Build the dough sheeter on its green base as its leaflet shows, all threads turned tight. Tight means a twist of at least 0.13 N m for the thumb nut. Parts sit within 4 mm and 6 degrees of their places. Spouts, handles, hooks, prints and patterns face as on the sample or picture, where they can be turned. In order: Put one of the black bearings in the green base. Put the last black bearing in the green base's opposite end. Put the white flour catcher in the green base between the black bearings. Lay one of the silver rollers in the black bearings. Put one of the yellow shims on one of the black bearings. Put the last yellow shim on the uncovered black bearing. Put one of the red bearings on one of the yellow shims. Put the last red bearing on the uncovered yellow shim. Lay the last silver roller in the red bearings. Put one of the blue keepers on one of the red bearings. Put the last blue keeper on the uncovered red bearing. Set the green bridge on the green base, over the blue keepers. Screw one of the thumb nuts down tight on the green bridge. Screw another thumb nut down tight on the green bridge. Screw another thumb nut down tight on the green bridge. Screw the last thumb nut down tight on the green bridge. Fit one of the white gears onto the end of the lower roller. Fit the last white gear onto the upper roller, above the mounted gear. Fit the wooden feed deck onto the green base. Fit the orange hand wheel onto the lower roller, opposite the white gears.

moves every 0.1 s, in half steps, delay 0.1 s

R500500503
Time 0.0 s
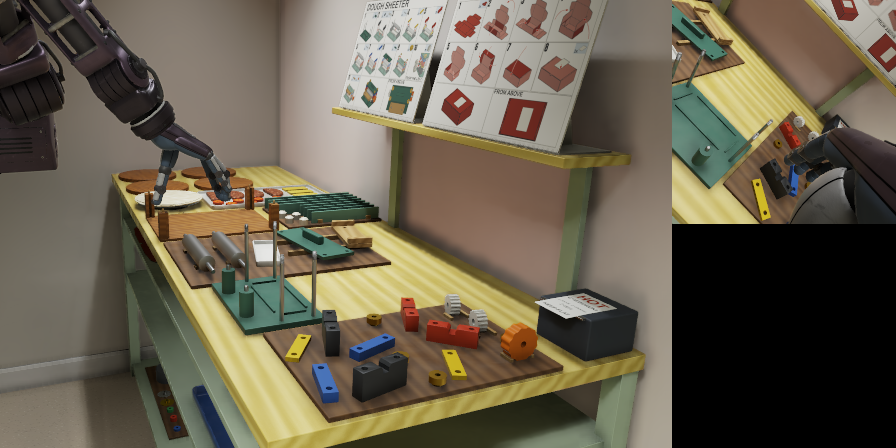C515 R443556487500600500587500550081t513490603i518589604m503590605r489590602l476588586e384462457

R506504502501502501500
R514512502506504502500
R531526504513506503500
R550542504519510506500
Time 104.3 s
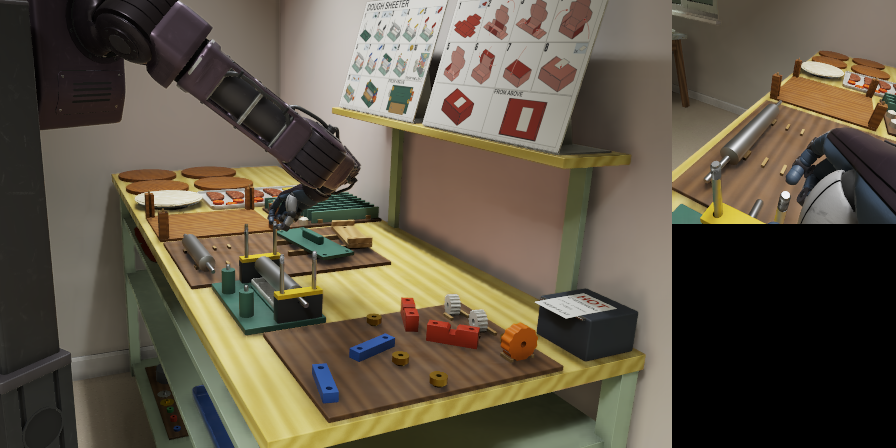C515 R467589570454586479456499590021t514516591i514563592m505536562r492534555l482533549e488540497

R559496442500518479500
R568516432500520476500
R566518438501518477500
R547514456502514483500
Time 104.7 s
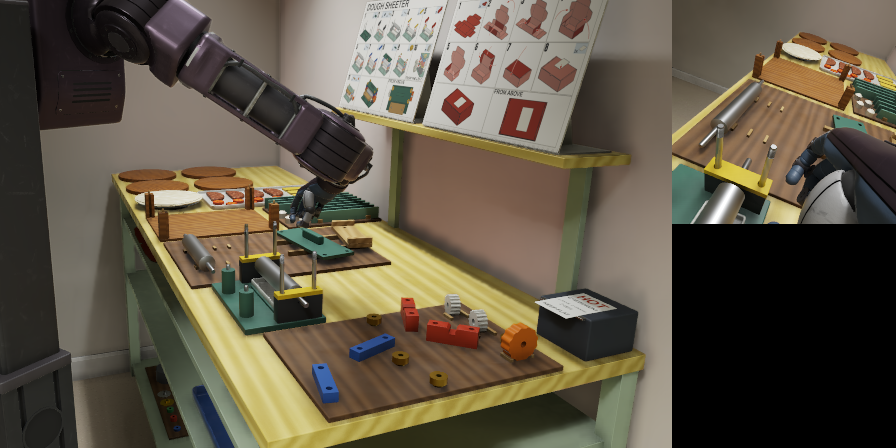C515 R480587559465592484468504595021t514516591i514563592m505536562r492533556l482533550e494535483

R527508473499508489500
R511504488500504494500
R503502497
hold
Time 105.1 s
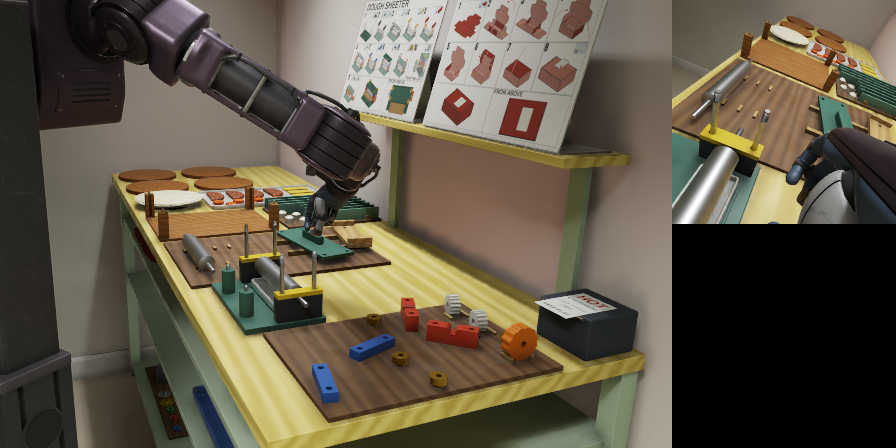C515 R486589554471595486473506596021t514516591i514563592m505536562r492533556l482533550e496532475

hold
hold
Rt500499503i500502504m500500504
Rt500492510i501511511m499503519
Rt502481513i503520512m499523536
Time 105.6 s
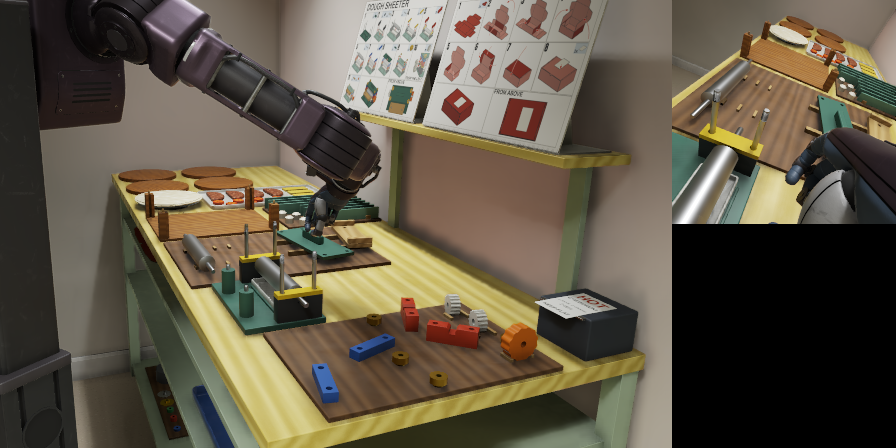C515 R486589554470595486473506596022t514516592i514564595m505536565r492533556l482533550e496532475

Rt502478509i504522507m500544537
Rt500482503i505512502m501547523
Rt498491500i504506500m501531506
Rt498495499m501515500
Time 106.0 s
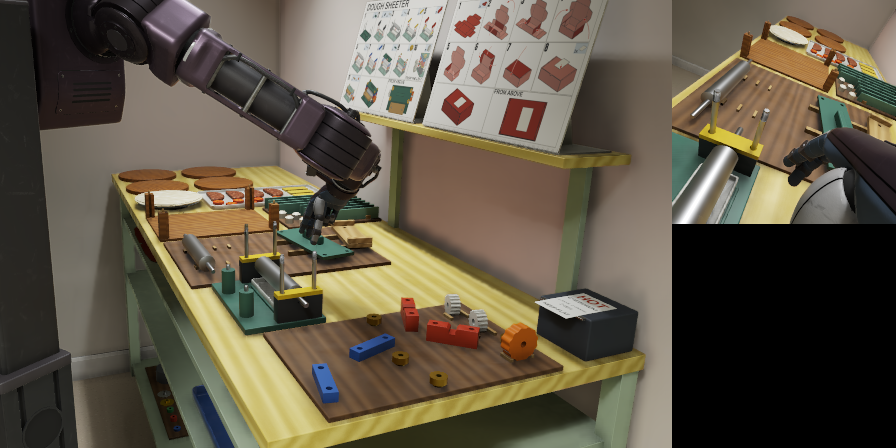C515 R486589554470595486473506596079t515492604i518587605m505580606r492533556l482533550e496532475

hold
R499498499t499505501i500495501m500493500
R508498491501502496500t499512501i500488501m500488500
R520498480499506492500t500513501m500489500
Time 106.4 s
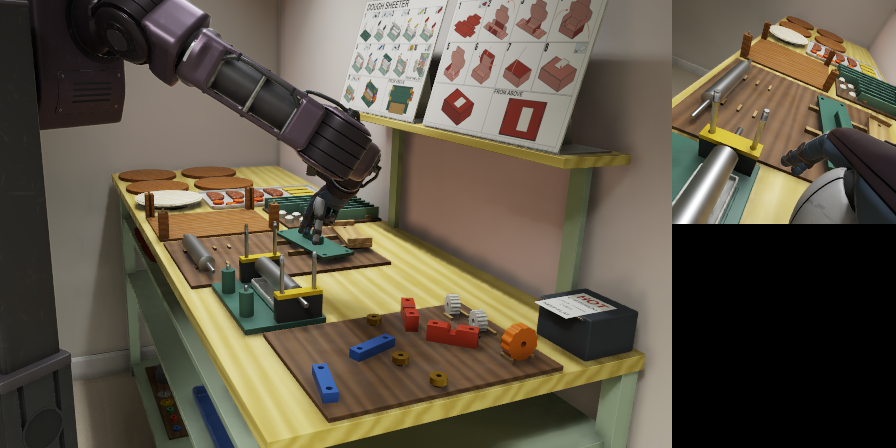C515 R487589554471595486474506596079t513492604i520584606m505584605r492533556l482533550e496532475

R539498462500512484500t500512500m500488500
R557500444500518479500t500511500i500494499m500488500
R570500433501520474500t500512500i500491499m500489500
R572498430501520472500t500505500i500490500m500495500
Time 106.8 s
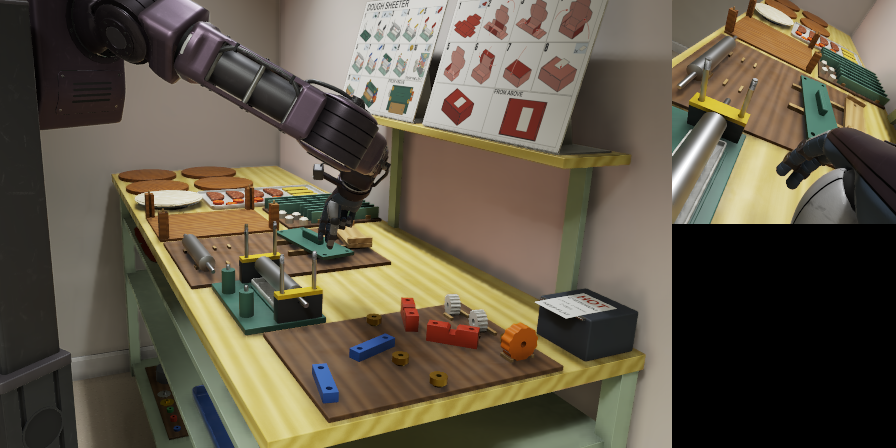C515 R497589545481598489484508598050t513508605i520573606m505569606r492533556l482533550e498528466

R575498430501522472500t500504500i500495500m500497500
R575498430501522472500t500501500i500499500
R575500430501522472500t500510498i500496499m500494498r500500499l500500499
R575502430501522472500t500504499m500497499l500500501
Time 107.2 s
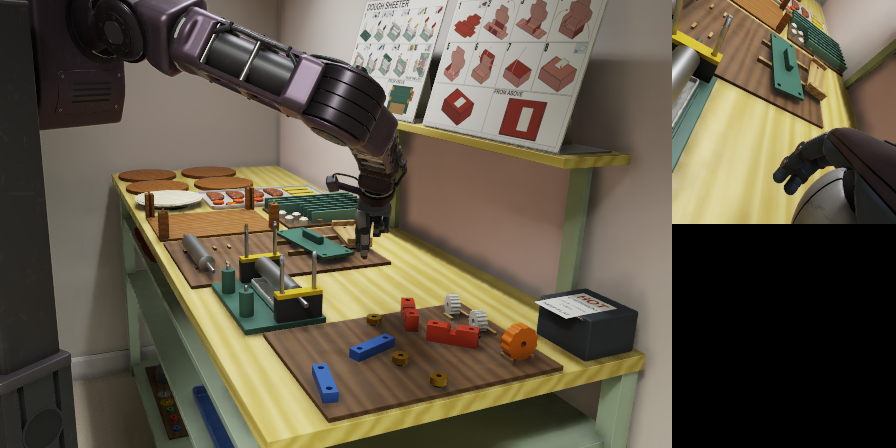C515 R514589530501600492502508600039t513513605i520566605m505564605r492533556l482533550e499518453

R574510432500522473500t501512498i500492499m500494499r500501498l500500499
R572522433500522473500t500496501i500501501m500503501r500500501l500500501
R570540436500520473500i500503501r500500501
R564552442500518476500
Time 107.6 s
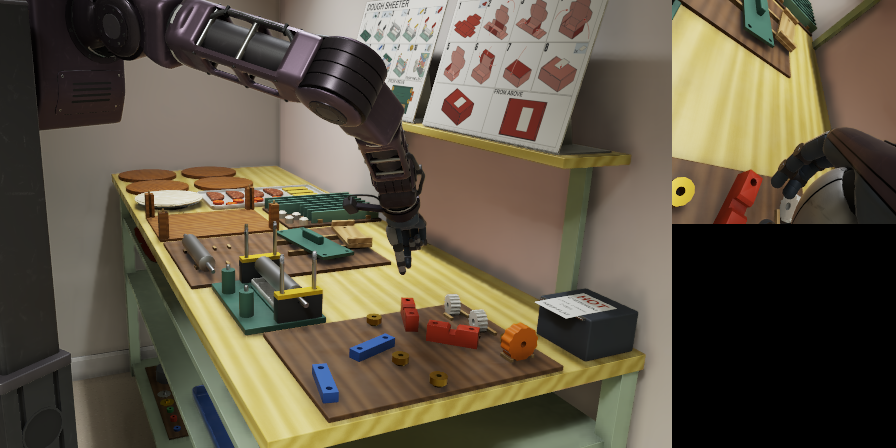C515 R531593515519598491519505598029t513520604i520561605m505561605r492534555l482533550e498510446

R560556447500518476500
R554556451500516479500
R539544462499512483500
R524528476499508489500
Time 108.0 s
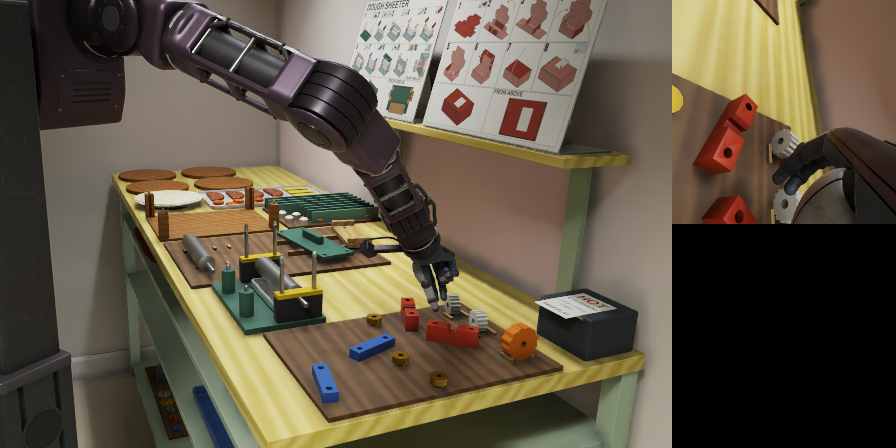C515 R544604504532594488531501595036t513515605i520564606m505564605r492534556l482533550e495517445

R509512490
R501504499
hold
hold
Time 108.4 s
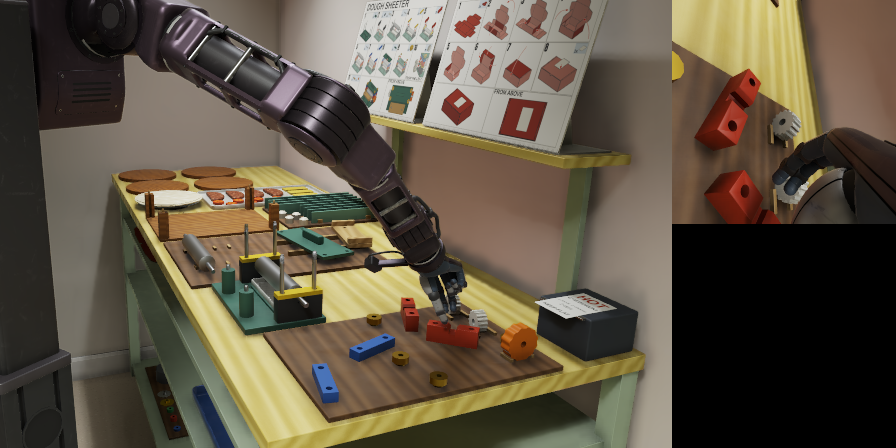C515 R546607502535593488533500594036t513515605i520564606m505564605r492534556l482533550e493522445

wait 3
R497498503
hold
hold
R497498500
hold
R497504500
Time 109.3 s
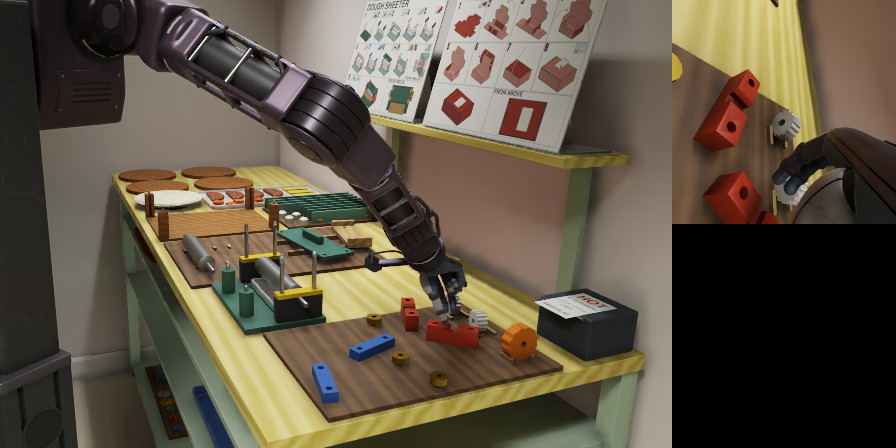C515 R546606502535593487533500594036t513515605i520564606m505564605r492534556l482533550e493522445

R497512500
R497522500
R497532500
R499532501
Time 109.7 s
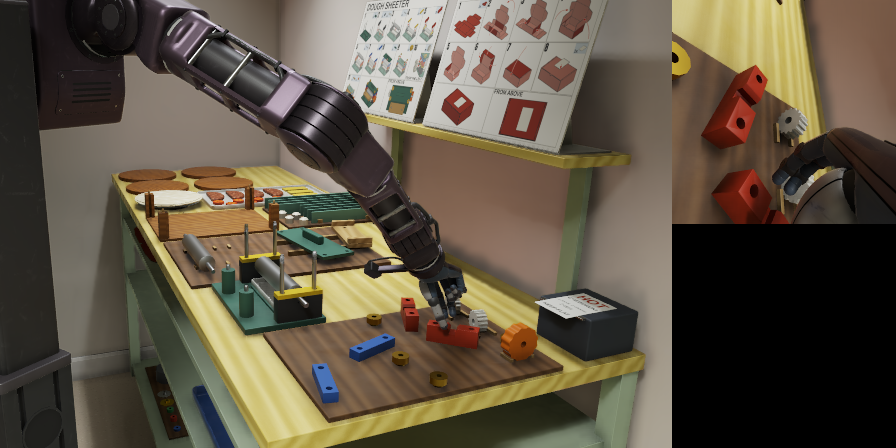C515 R546610502535593487533500594036t513515605i520564606m505564605r492534556l482533550e493524446

R497526503
R499516501
R497506500
hold
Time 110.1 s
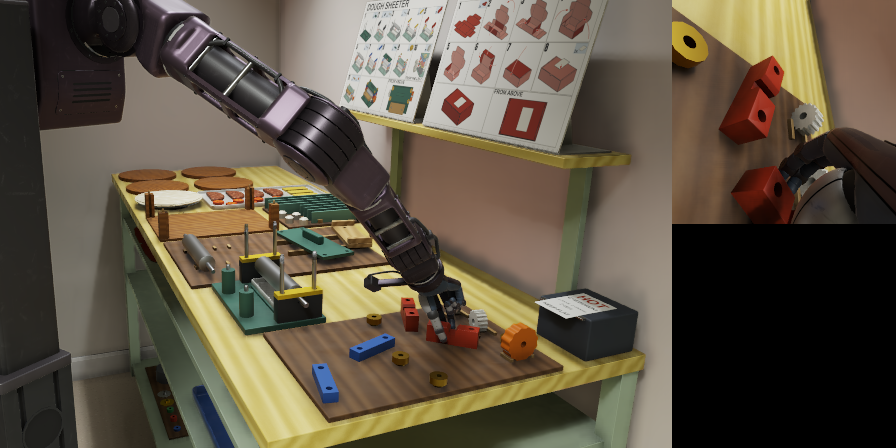C515 R547615502535593487533500594036t513515605i520564606m505564605r492534556l482533550e492529449

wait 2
Rt500506500i500494500m500495500
hold
Rt500506500i500494500m500495500
Rt500505500i500494500m500495500
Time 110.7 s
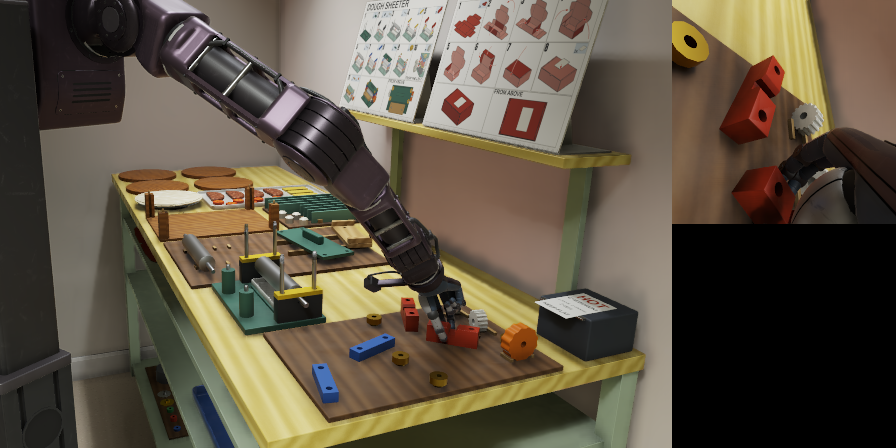C515 R546615502535593487533500594027t513520605i520559606m505560605r492534556l482533550e492529449

Rt500505500i500494500m500495500
Rt500504500i500494500m500495500
Rt500499500i500499500m500495500
Rt500505499i500496499m500498499l500500499
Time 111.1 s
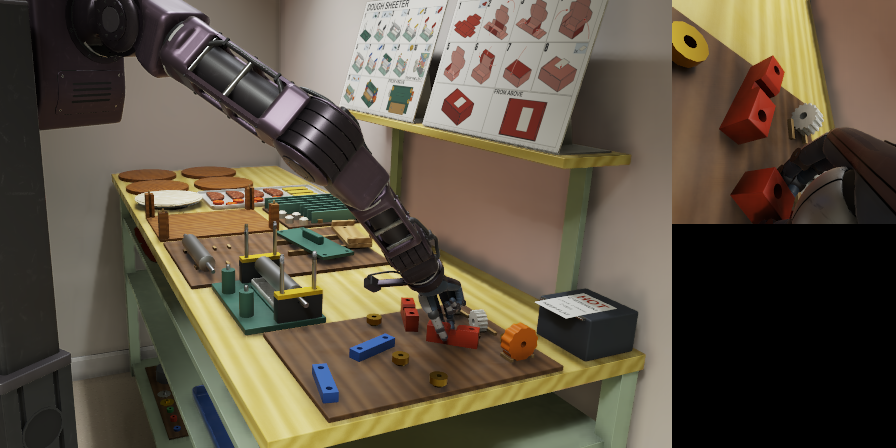C515 R546615502535593487533500594020t513522605i520554606m505555606r492534556l482533550e492529449

Rt501513497i499494498m500497498r500500498l500500498
Rt502519494i499491497m500495497
R497496500m499494497r500500497l501500498
R496482502t502518494i498490497m499492497l501501498
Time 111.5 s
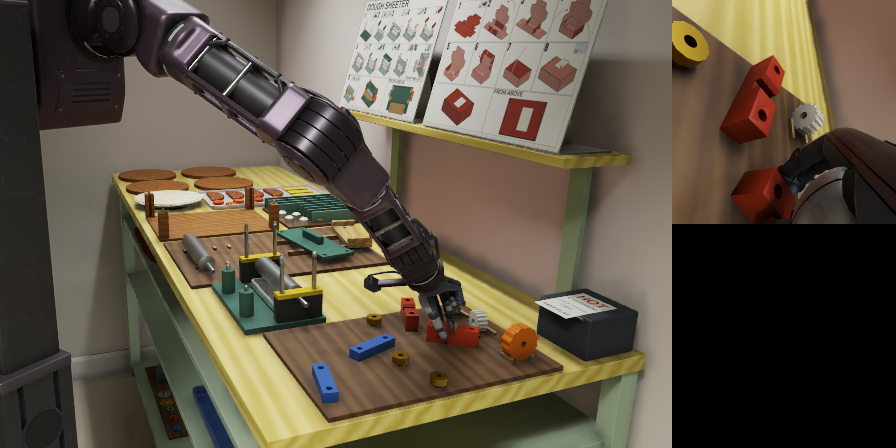C515 R546615502535593487533500594018t513524605i520554606m506555605r492534554l482533549e492529448

R493466505r500500498
R475448516501496499500r500500498l500500498e509466478
R454436531501490499500r500500498l500500498
R433434545500486500500
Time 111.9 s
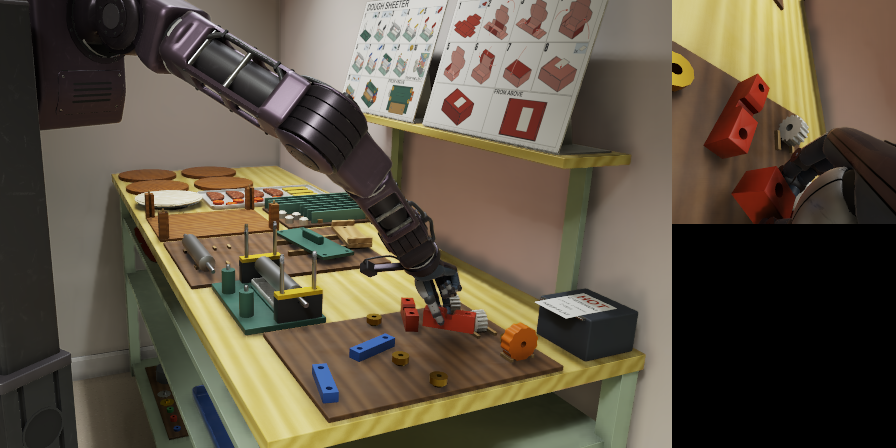C515 R543607504536593489531500595018t513524604i520554606m505554605r492534551l482533546e493524445

R423440554500482500500r500500498l500500498
R420442557500480500500
R420442557500480500500
R420442557500480500500r500501498l500501499
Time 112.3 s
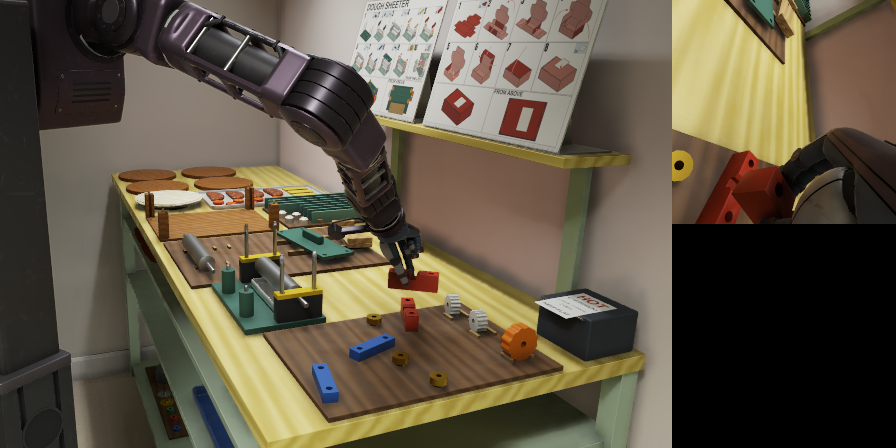C515 R528594515538592493519500598018t513524604i520554606m505554605r492534549l482533544e494517442

R420442557500480500500
R420444557499480501500
R419446559499480501500
R417454560500480500500r499501499l500501499
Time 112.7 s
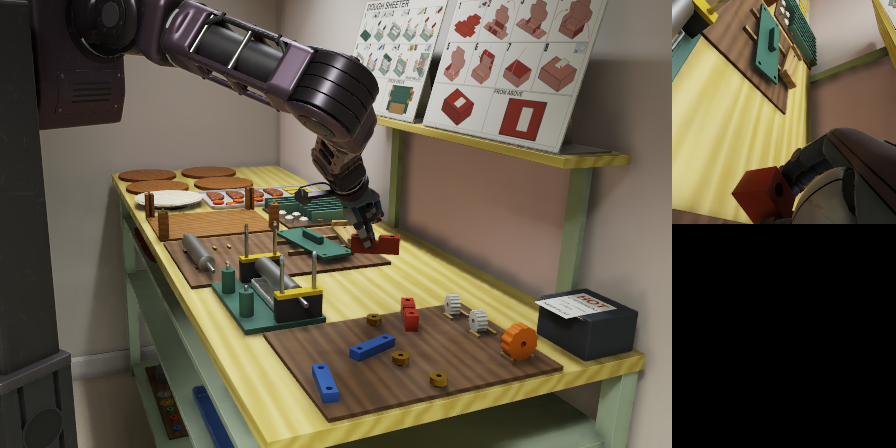C515 R511582528538592498504500600018t513524604i520554606m505554605r492534548l482534543e496514443

R413466562501478501500
R411482565501478501500
R409496567500478500500
R408506568500478500500
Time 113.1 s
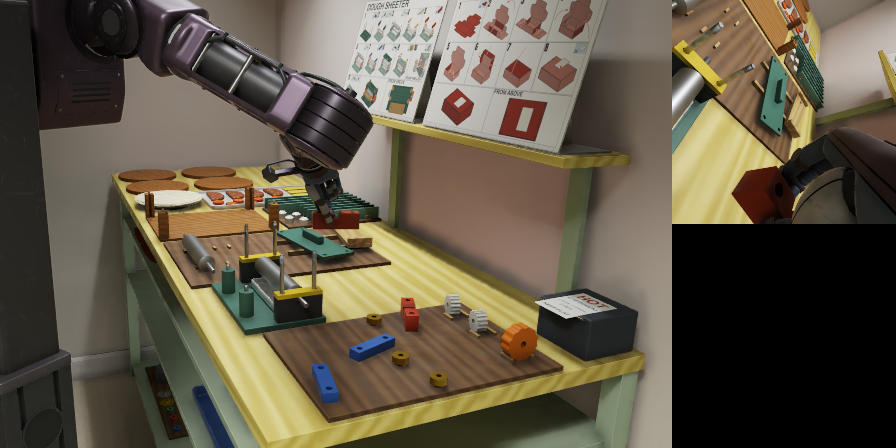C515 R493576541538593504489500599018t513524604i520554606m505554605r491535547l482535543e495524450

R406510567500476500500
R408510565500476500500
R408508565501478501500
R411508565501478501500
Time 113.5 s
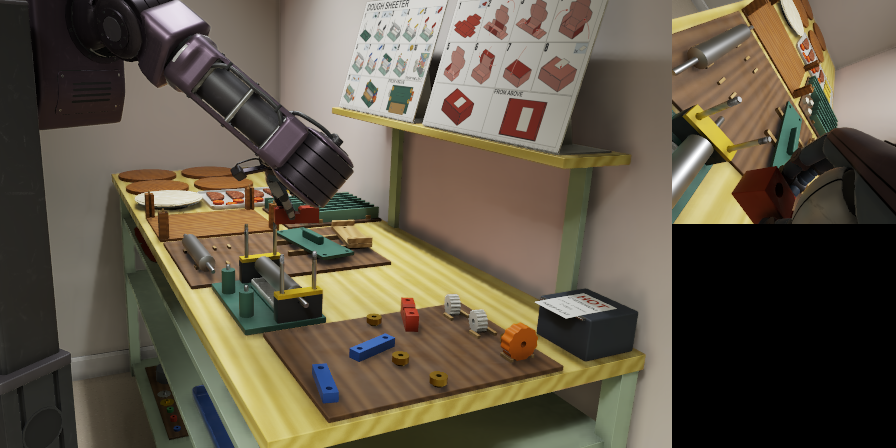C515 R474578555537592510472500596018t513524604i520554606m505554605r491535547l482535543e490540464

R416508559500480500500
R436506545500486500500
R458504530500490500500
R478502513
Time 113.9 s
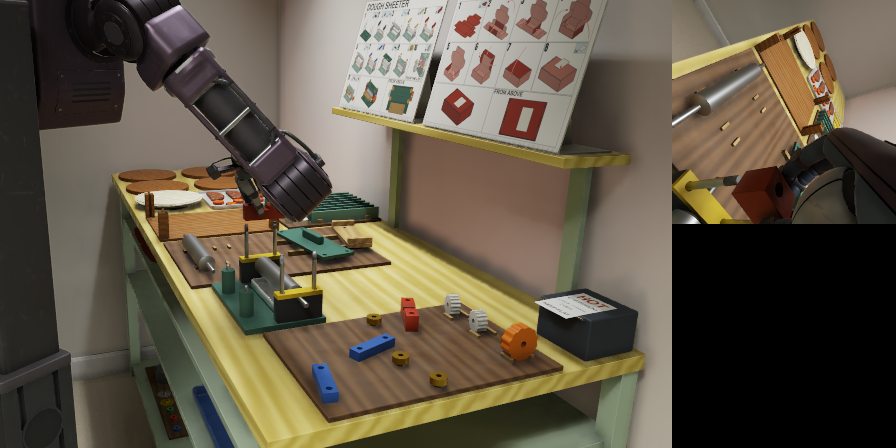C515 R458580566535593515460500592018t513524604i520554606m505554605r491535547l482535543e483549479

R493500502
hold
hold
hold
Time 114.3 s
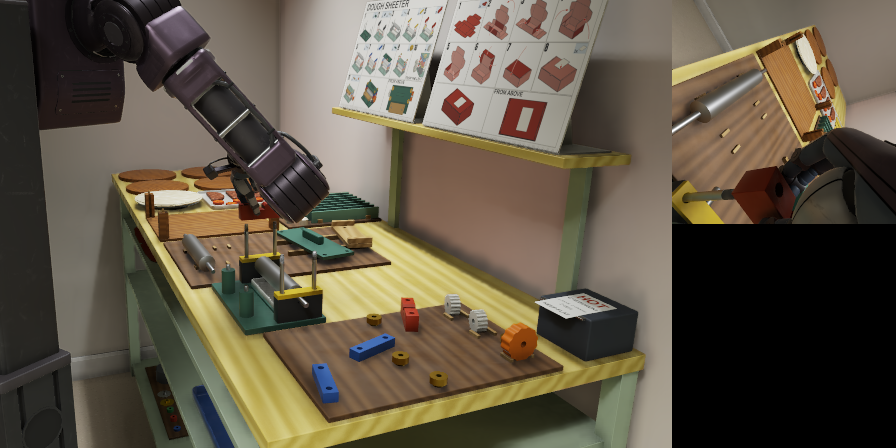C515 R457580567535593516459500591018t513524604i520554606m505554605r491535547l482535543e482550481

hold
hold
R499500499
hold
R497500500
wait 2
R499502501
R499504501
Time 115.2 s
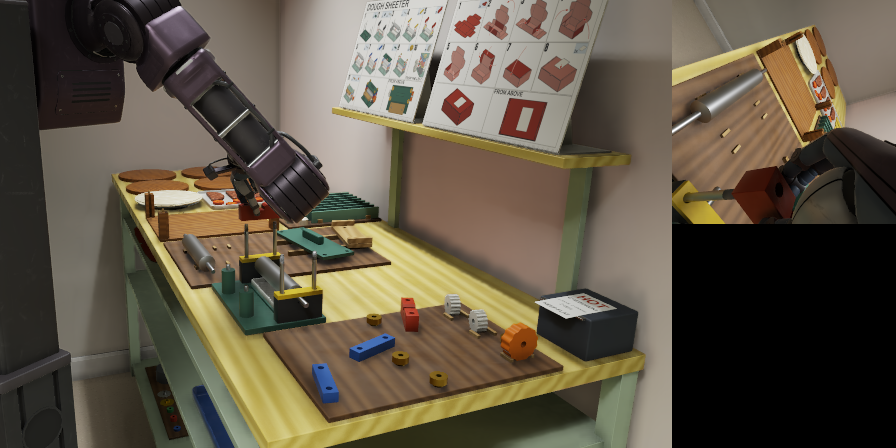C515 R457580567534593516459500591018t513524604i520554606m505554605r491535547l482535543e482550481

R499508501503500500500
R497510500t501517495i499489496r500501500
R497510500
R497508500
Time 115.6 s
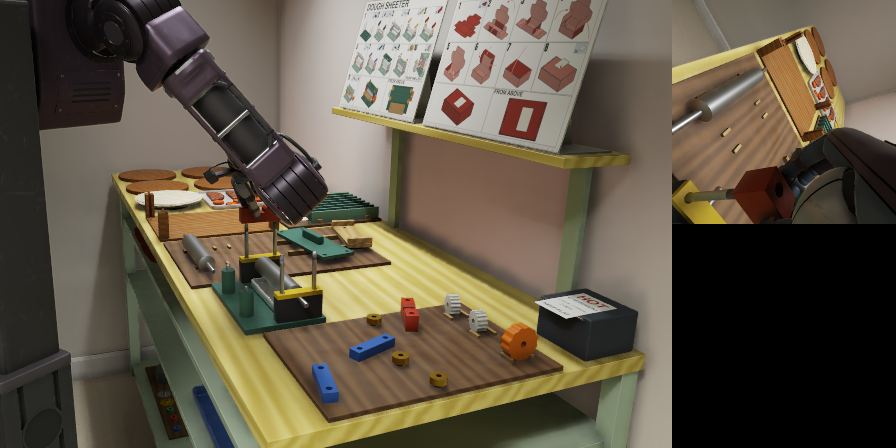C515 R457582567534592517459499591018t513524604i520554606m505554605r491535547l482535543e481551480

R499508501
R499508501
R497506500
hold
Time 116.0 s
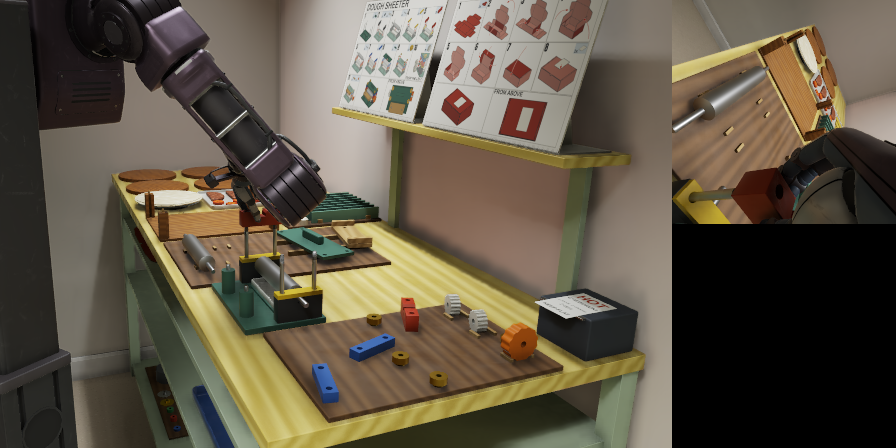C515 R457584567534592517459499591018t512523605i520553605m505554605r491536547l482535542e481551480

R497500500
hold
hold
R497514500
R497530500501502499500
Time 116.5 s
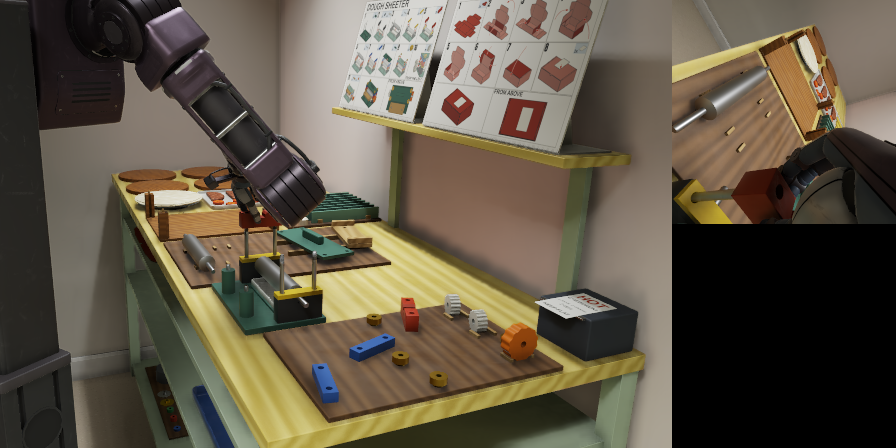C515 R457584567534592517459499591018t512523605i520553605m505554605r491536547l482535542e480551480

R496548502501504499500
R497560500501504499500
R499556501501504499500
R499542501
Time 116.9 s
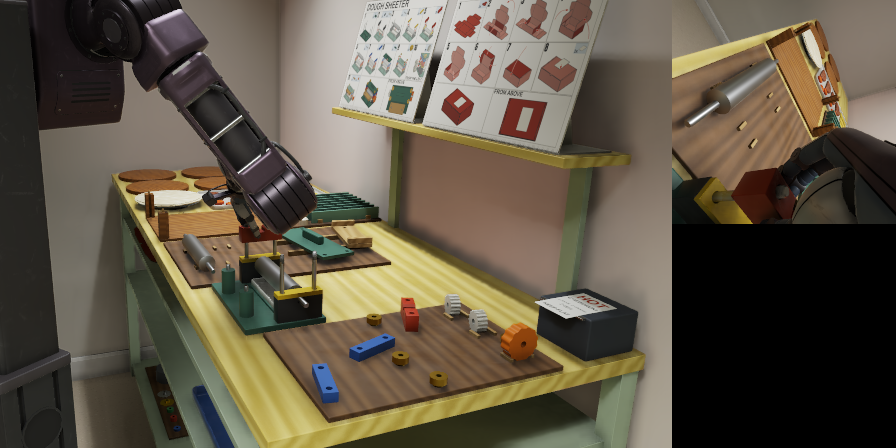C515 R457594567535592516461498592018t512523605i520553605m505554605r491536547l482535542e477554478

R497526500
R497516500501500499500
R497508500
hold
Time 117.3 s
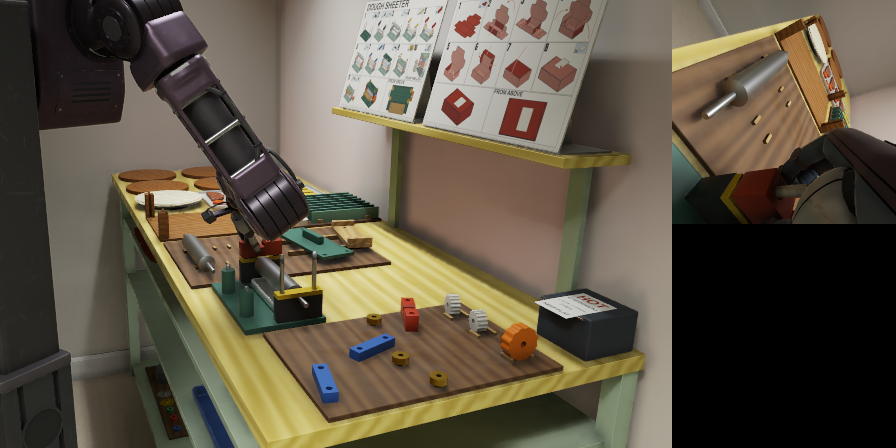C515 R457600567536592517462498593018t512523605i520553605m505554605r491536547l482535542e474556477

Rt503518494i498490497
hold
Rt503514496i499493498m500494498
Rt501505499i500497499m500498499
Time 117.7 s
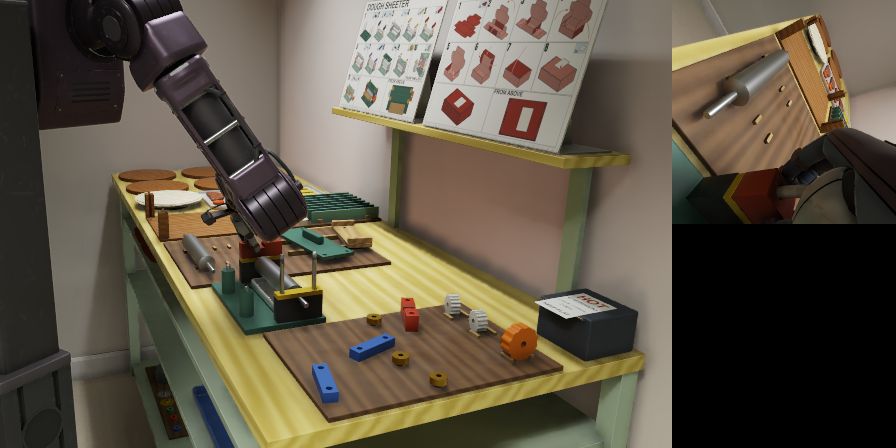C515 R457601567536592517462498593018t512523604i519553605m505554605r491536547l482535542e474556477

Rt500499500i500501500m500501500
Rt500497500i500503500m500503500
Rt500495500i500505500m500505500
Rt501491500i500510500m500509500r500499504l500499503
Rt501494500i500508500m500507500r500499503
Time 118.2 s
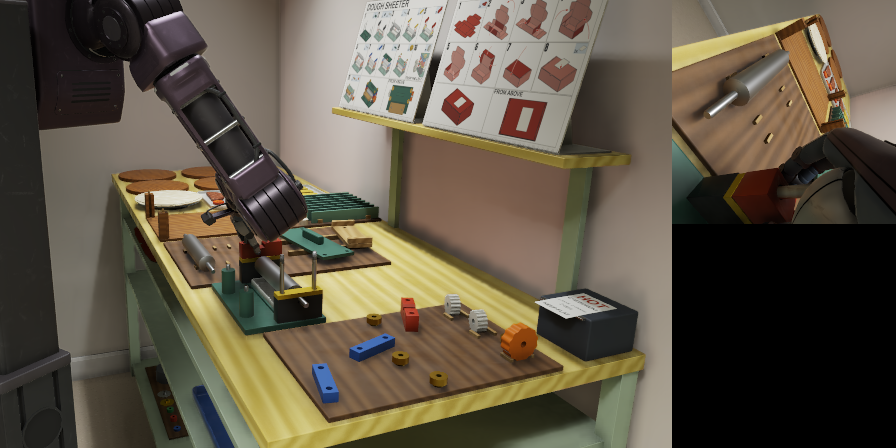C515 R457601567536592517462498593024t511520605i520556605m505557605r491536547l482535542e474556477

Rr500498506l501498505
Rr500500503l500499502
Rr500500503
R499496501r500500502l500500501
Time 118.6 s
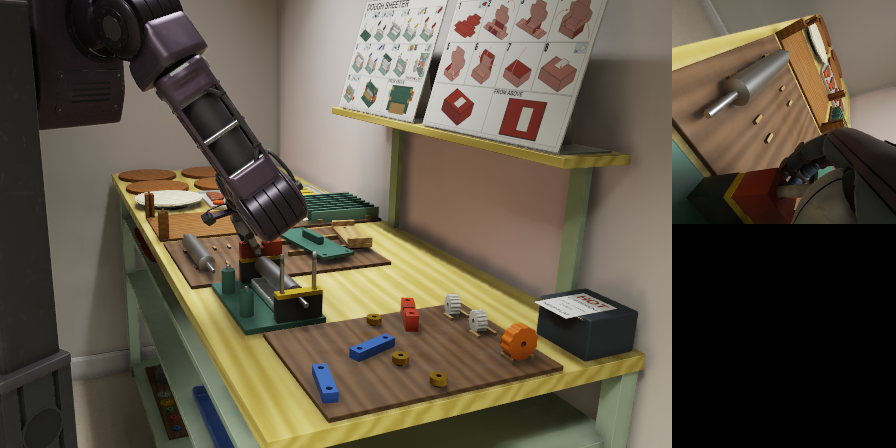C515 R457601567536592517462498593037t512514605i520564605m505564605r492534552l482533547e474556477

R499482501t500501500
R499462501r500500502
R500434500l500500501
R507414495500506503500r500500501l500500501e532476507
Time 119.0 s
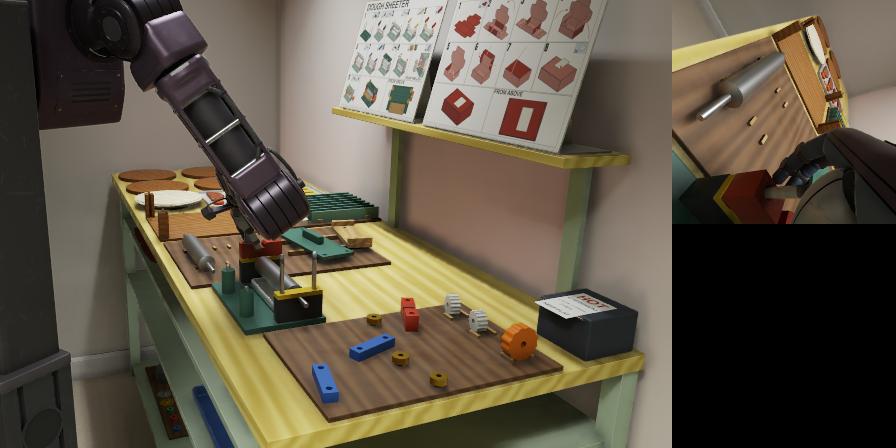C515 R457597567536592517462498593037t512515605i520564605m505564605r492534554l482533548e475555477

R537434476506526511500
R569466455513548519500l501500501
R587492441514560523500
R591502439516564525500
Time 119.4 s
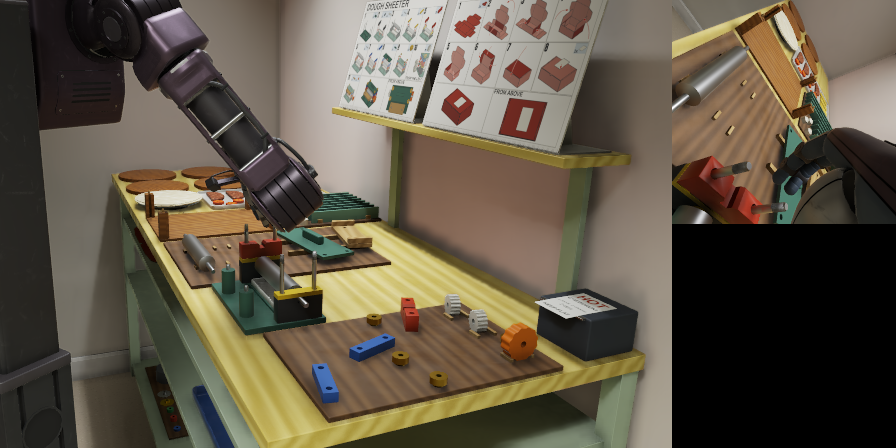C515 R464584563532593515480491598037t512515605i520564605m505564605r492534555l482533549e480551472

R591508439516564525500
R590514441516564525500
R593522440516564525500
R594528439516564525500
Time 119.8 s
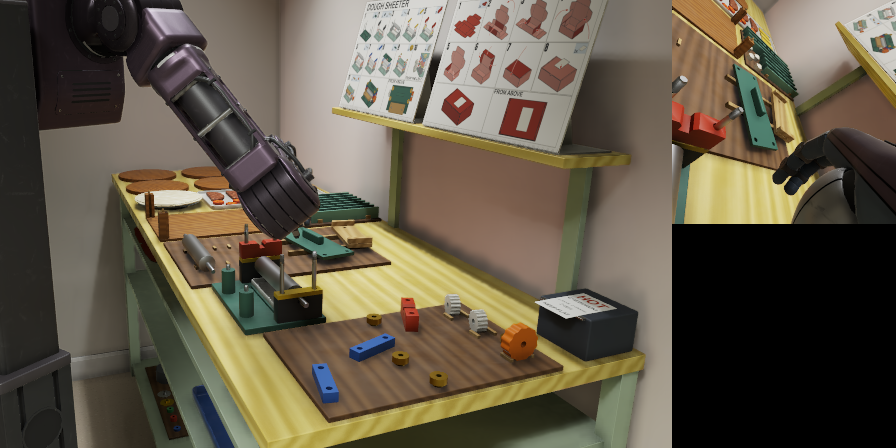C515 R483585550520597514528481594037t512515605i520564605m505564605r492534555l482533549e478549455

R592532438516564525500
R591534439516564525500
R591534439516564525500
R592534438516566525500e474514490
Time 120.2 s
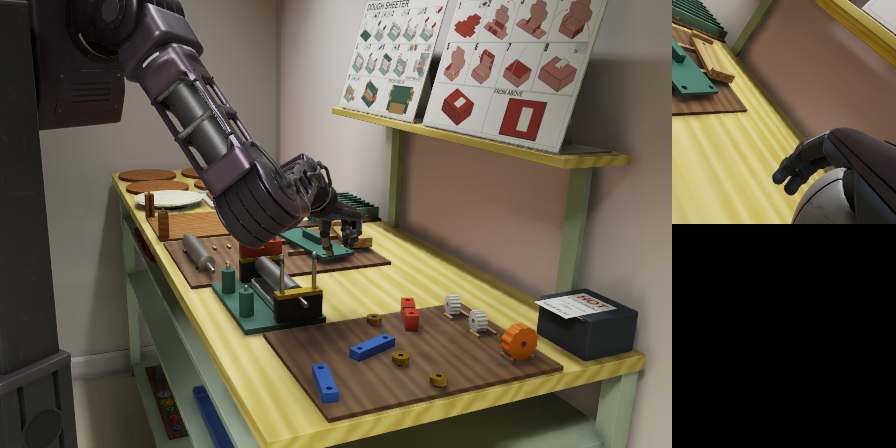C515 R503591537509598519570480569037t512515605i520564605m505564605r492534555l482533549e472549446

R591534439516566525500e482514500
R590534441516564525500
R580536445514556523500
R568540453513550519500
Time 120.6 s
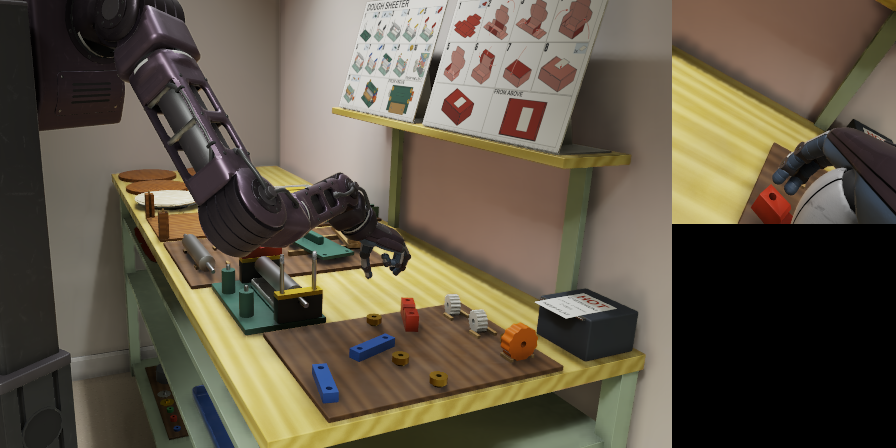C515 R523598524502596528596490527037t512515605i520564605m505564605r492534555l482533549e468552445

R543540469508534512500
R520534486503518505500
R505522497
R500508500500502500500
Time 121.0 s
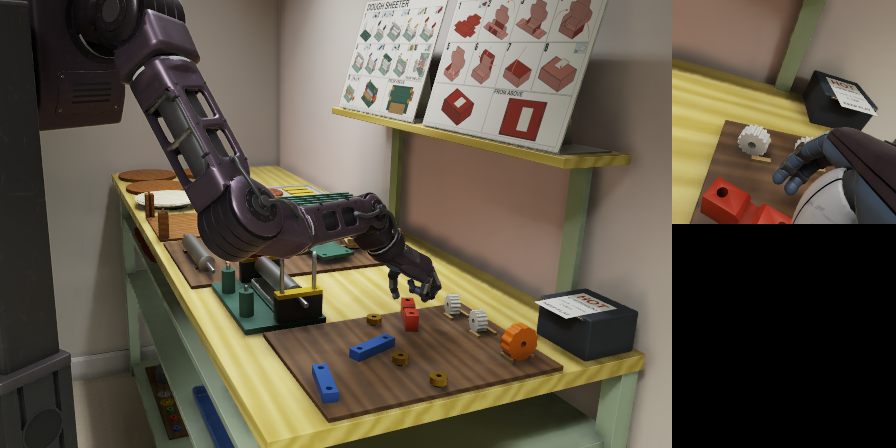C515 R533606517500594534600500501037t512515605i520564605m505564605r492534555l482533549e467555449

hold
hold
R497508503
R497516503
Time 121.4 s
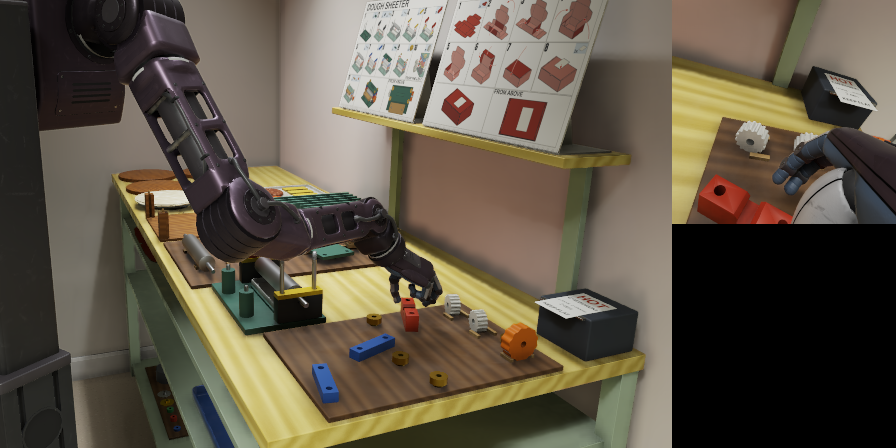C515 R533607516500594535600500501037t512515605i520564605m505564605r492534555l482533549e466555450

R497524503
R497528503497500500500
R499526501
R499520501500500500500
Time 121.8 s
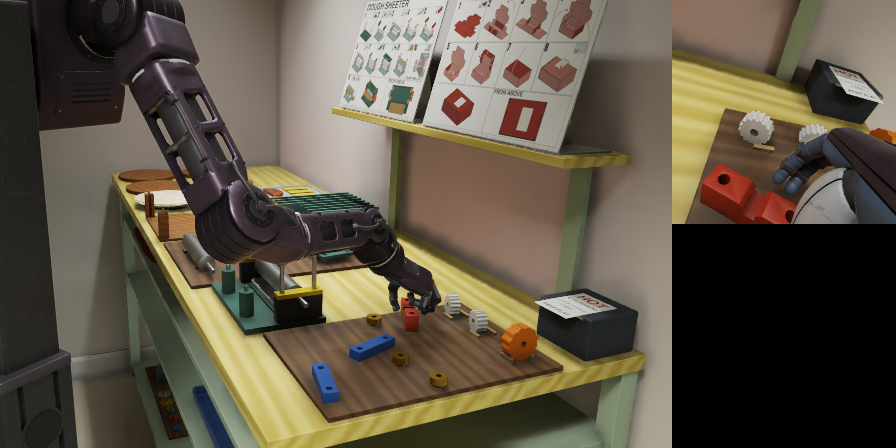C515 R533612517500594534600500501037t512515605i520564605m505564605r492534555l482533549e465557452

R499512501
hold
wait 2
Rt500505500i500495500m500495500
hold
